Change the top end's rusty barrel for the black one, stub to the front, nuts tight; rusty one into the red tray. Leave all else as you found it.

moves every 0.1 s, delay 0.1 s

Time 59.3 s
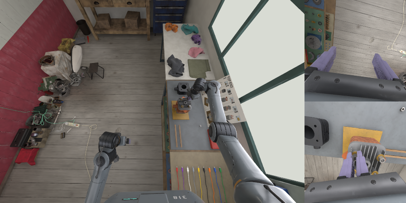C568 R579697340500600500538500408012e583625261 L450682253500600500400500497094e432644166 E498566

R500497500500447500500
R500497500500447500500
R500497500500450500500e505491506
R500497500500469499500
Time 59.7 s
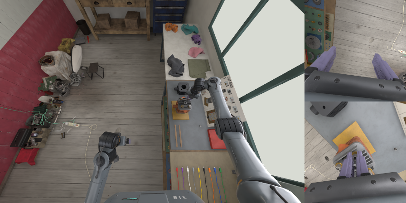C568 R579697340500600500593500464012e588620265 L450682253500600500400500497094e432644166 E498566

R500498500500490499500
R500501500500499500500
hold
R500500500
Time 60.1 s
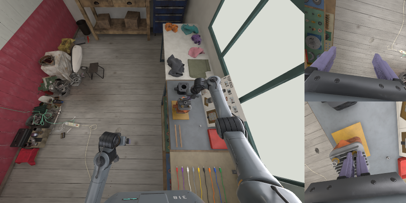C568 R579697340500600500598500482012e588618266 L450683253500600500400500497094e432644166 E498566

R500498500500501500500
R501492498500508500500
R502485497500514500500
R504487492500515500500e490514491
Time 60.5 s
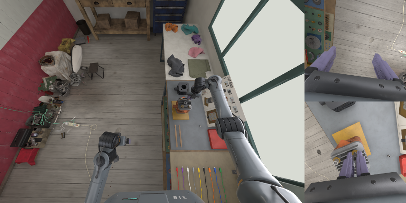C568 R579694339500600501596500474012e588619265 L450682253500600500400500497094e432644166 E498566

R505493490500514500500e476527483
R508500485499514500500e470530481
R511500484499514500500e473524483
R511499484499514499500e476518485
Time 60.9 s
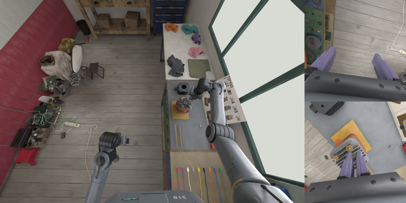C568 R582691335499600501589501454012e580628260 L450683253500600500400500497094e432644166 E498566

R515499476500522499500e468522479
R522500462500533500500e462529466
R529502449499541500500e466530456
R532500446499544499500e475524457
